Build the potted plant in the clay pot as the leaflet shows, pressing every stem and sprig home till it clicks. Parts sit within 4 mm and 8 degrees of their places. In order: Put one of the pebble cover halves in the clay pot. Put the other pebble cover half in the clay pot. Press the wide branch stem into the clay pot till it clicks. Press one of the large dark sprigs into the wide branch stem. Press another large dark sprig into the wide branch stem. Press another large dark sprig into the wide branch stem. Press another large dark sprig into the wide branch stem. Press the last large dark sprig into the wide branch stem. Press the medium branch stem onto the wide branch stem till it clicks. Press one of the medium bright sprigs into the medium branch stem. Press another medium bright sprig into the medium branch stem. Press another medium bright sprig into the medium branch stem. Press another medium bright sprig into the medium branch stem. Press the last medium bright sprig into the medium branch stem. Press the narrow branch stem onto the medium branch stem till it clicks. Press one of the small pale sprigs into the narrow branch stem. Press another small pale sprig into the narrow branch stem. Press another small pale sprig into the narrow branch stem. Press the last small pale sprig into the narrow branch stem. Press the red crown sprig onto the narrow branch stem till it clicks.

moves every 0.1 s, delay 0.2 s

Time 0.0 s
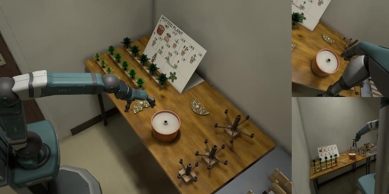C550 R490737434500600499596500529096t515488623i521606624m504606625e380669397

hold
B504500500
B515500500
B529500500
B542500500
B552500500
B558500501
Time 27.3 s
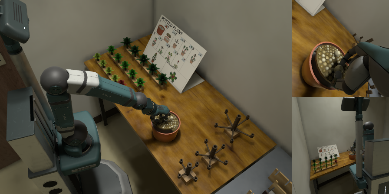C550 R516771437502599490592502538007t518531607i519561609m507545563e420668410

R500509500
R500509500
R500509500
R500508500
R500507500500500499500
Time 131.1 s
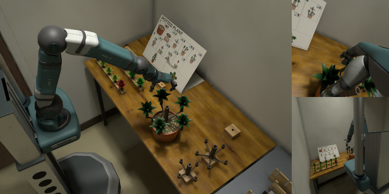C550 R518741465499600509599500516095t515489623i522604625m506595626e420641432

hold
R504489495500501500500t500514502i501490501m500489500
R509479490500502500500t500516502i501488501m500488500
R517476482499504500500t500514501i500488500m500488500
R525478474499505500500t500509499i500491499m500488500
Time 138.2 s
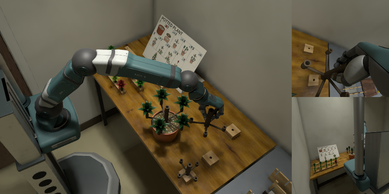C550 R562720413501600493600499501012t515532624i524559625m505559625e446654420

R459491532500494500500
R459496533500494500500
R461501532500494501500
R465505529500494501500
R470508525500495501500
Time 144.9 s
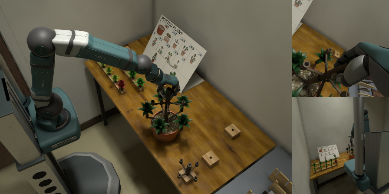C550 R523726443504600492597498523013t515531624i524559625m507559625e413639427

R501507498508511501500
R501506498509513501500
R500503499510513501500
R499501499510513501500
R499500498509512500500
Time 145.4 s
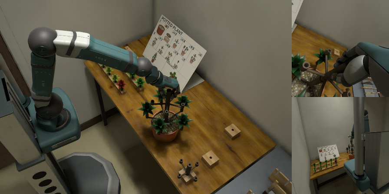C550 R523728443502600501599498510013t515531624i524559625m507560625e414639426

R500500499506508500500
hold
hold
Rt502519494
Rt502520494m499489495
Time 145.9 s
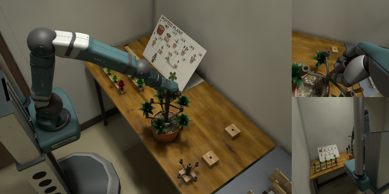C550 R523728442502599513600499492013t515531624i524559625m507560625e414639426

Rt502520493i498491497
R500500502t503521493
Rm499488495
R500500502
hold
hold
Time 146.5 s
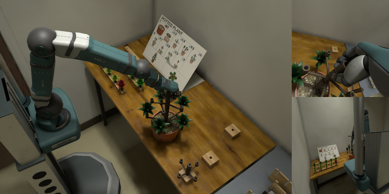C550 R523728442502599513600499493013t515531624i524559625m506560625e414639426

R499501502500499500500i498490496
R499503502499499500500t503522492
R500506501
R500508501
R500509501500500500500t502518494i499492497m500490495
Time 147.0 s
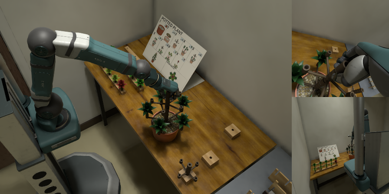C550 R523729443502599512600499494013t515531624i523559625m506559625e414639426

R499510501t502520493m500489495
R500514502t502523492i498490496m500488495
R500516502t502525490i498489495m499487494
Rt503527490m499487495
Rt503527489i498489496
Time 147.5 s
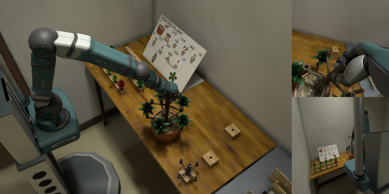C550 R523731443503599513600497494012t515531624i524558625m507559624e415639426

R500514501
hold
R500513501
R500507501t502524491i497490496m499488495
R500502501
R500499501t502523492i498490497m500488495
R500497501
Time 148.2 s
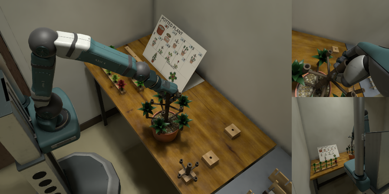C550 R523731443503599512600498494012t515532623i524558625m505560625e415640426

R501497501t503522492i498490496
R501497501t502519493i497491496m500489495
Rt502522492m499488495
hold
Rt502517494i499492497m500491496
Rt501506499i500497500m501497499
Rt500499500i500501500m501501500
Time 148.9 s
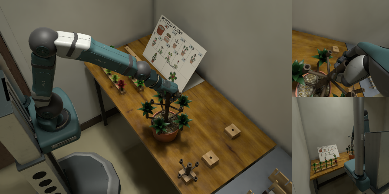C550 R523731443502599512600499494013t515532624i524559625m506560625e415639426

R500498501t500497500i500503500m500504500
Rt500496500i500505500m500505500
Rt500490500i500512500m500512500
Rt500492500m500509500
Rt500495500
Rt500499500
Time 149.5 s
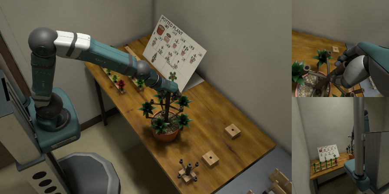C550 R523730443502599513600499494030t515524624i524568625m506570626e415639426

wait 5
R500500499
hold
hold
hold
R500486500
R500472500
R499469500
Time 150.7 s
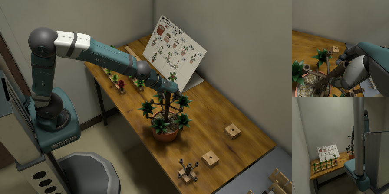C550 R523730443502599512600499494036t515521624i524572625m506573625e415639426

R500473500
R501485500
R500495500
hold
hold
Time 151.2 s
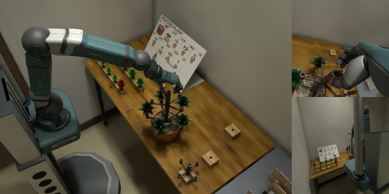C550 R523717443502599512600499494036t515521624i524572625m506573625e410638426

hold
Rt500497501i499505502m500496498
Rt500487502i497516503m499483487
Rt500476500i494525500m499475471
Rt500472498i493526497m500477456
Rt500479497i494517496m501488468
Rt501489498
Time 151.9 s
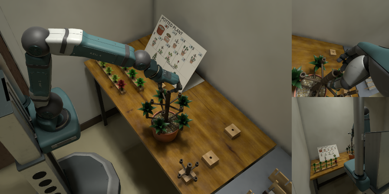C550 R523717443502599512600499494048t515509626i521588628m505555611e409638426

Rm500499494
Rm500500495
R500498500t500510501i500495501
R498491504500498500500t500516501i500489501
R496485511499497500500t500515501i500486501
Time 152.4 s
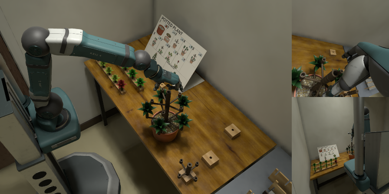C550 R523717443502599512600499494071t515488623i515605624m506543576e409638426

R492492520499494500500t500512500i500487500
R488504528499492500500t500506500i500487500
R485515535498489500500t500506500i500494500
R483523540498487500500t500505500i500495500
R482529542497486500500t500507500i500495500m500500499
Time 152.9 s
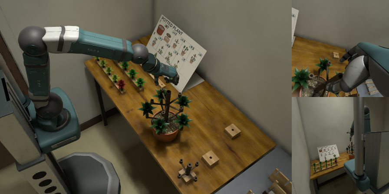C550 R520714450501599511600498502042t516507624i515586625m506543575e407638426

R482532543497486500500t500503500i500498500m500501500
R481534544498486499500t500506500i501492500m500500499
R481535544498486499500t500499500i500501500m500500501
R481536543497485499500
R482537542497485499500
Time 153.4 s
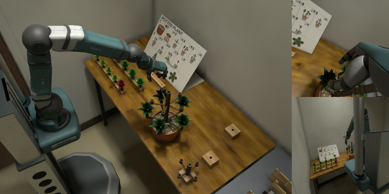C550 R510729471500600506596498528032t515514624i515579625m506544574e409638430

R482537542497486499500
R481537542498486499500
R481538542498486499500m500500499
R482537541498487499500
R482536539498488499500
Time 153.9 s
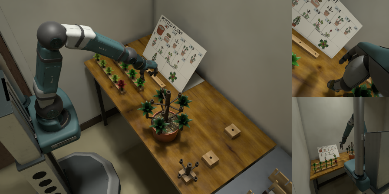C550 R501749492501600500585499553034t516513624i515581625m506543575e419642439

R483534538499489499500
R484531534499490499500
R486526529499492499500
R489520523500494499500
R492514517500496499500
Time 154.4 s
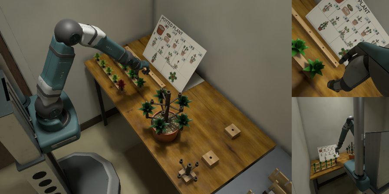C550 R492768512503600496571501570034t516513624i515581625m506543574e428649453

R495508510
R497503504500499500500
hold
hold
R500506500
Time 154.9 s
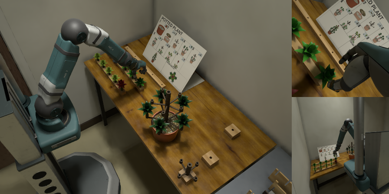C550 R489775519504600496566500575034t516513624i515581625m506543574e431653459

R500514500
R501518501
R500517501
R500514500
R500511499
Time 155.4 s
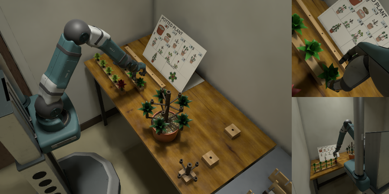C550 R489779519504600496566500575034t516513624i515581625m506543574e433656461

R500506499
hold
hold
R500500500t500505500i500495500
hold
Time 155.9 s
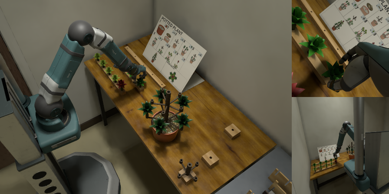C550 R489784519504600496566500575034t516513624i515581625m506543574e435658463

Ri500495500
Rt500504500i500495500
Rt500504500i500495500
Ri500496500
Rt500504500i500496500
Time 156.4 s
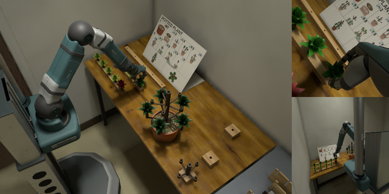C550 R489784519504600496566500575025t516519625i515574625m506543574e435658463

Rt500504500i500496500
Rt499505500i499496500
Rt499505500i499495500
Rt500505500i500495500
Rt500502500i500497500
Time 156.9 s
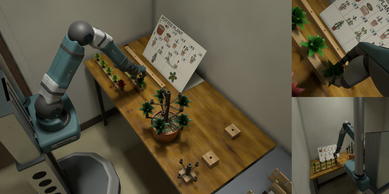C550 R489784519504600496566500575016t515525625i515569625m506543574e435658463

Rt501516495i502484495m500500499
Rt503532488i505470487m500500497
Rt505542479i508460478m500500497
Rt505540480m500500497
Rt506540480i505461478m500500497
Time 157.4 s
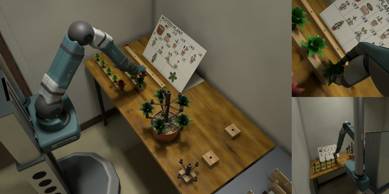C550 R489784519504600496566500575010t515529624i518565625m506543572e435658463

Rm500500497
Rt507539480i507461479m500500497
R500498500
R500489500m500500497
R500477500
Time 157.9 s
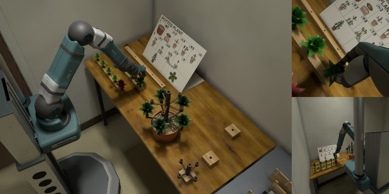C550 R489784519504600496566500575009t515530624i516565625m506543567e435658463

R502465497500501500500m500500497
R504457493500502500500
R507452487500503500500
R510450482500504500500m500502499
R513451477500506500500
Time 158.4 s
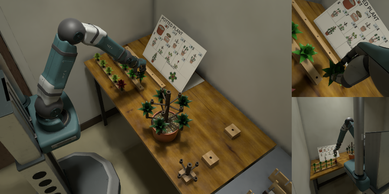C550 R490768517505600496567500574009t515530624i515565625m506543564e429651456

R515453474500507500500
R516455471500507500500
R518456469499507500500
R519458467499508501500
R520460465500509501500
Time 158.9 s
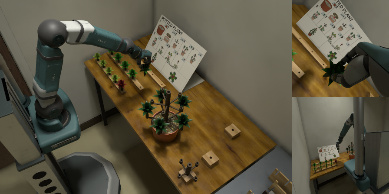C550 R497742504504600496576499566010t516530624i515565625m506545563e417642441

R521461464500509500500
R521462462500509500500
R522464461500510500500
R523465459500510500500
R524467458500510500500
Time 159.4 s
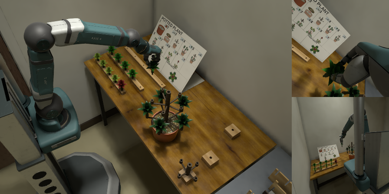C550 R507720486503600496586499552010t516530624i515565625m506545563e410639432

R524469457500510500500
R525472456500511500500
R525474454500511500500
R526478452500511499500
R526482451500511499500
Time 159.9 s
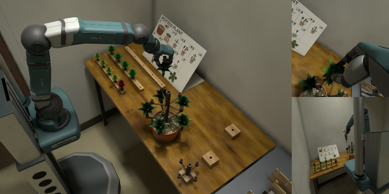C550 R520703464502600496594499534010t516530624i515565625m506545563e408638428

R526490451500511500500
R525500453500510500500
R522512460500508499500
R517522468499506499500
R511529477499504500500
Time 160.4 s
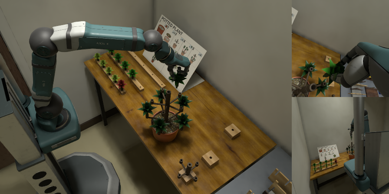C550 R533698441501600496599499514010t516530624i515565625m506545563e415640427

R507531485500503500500
R503527493
R501521497
R500512498
hold
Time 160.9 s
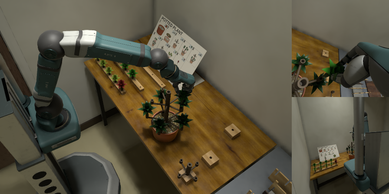C550 R537712432501600496600499509010t516530624i515565625m506545563e421641425

hold
hold
R500502500499499499500
R500504499498498499500
R500505499498497499500
R501505500498498500500
